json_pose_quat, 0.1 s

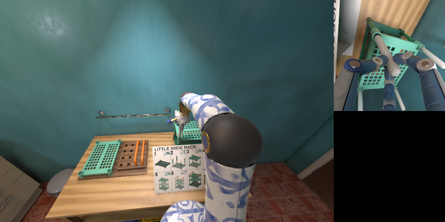R 558 11 345, 33 1 -94, 93 -15 33, 12, tips 0 -11 145, 14 8 146, -13 7 146. Base. Camera 29 144 826, 82 -7 -56, -8 -100 0
{"arm": {"position": [0.558, 0.011, 0.345], "rotation": [0.107, 0.747, 0.643, 0.129], "gripper": 0.012, "thumb": [0.000, -0.011, 0.145], "index": [0.014, 0.008, 0.146], "middle": [-0.013, 0.007, 0.146]}, "base": [0.000, 0.000, 0.000]}

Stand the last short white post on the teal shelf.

{"arm": {"position": [0.557, 0.009, 0.334], "rotation": [0.116, 0.745, 0.642, 0.137], "thumb": [0.000, 0.008, 0.134], "index": [-0.016, -0.005, 0.124], "middle": [0.018, -0.006, 0.123]}}
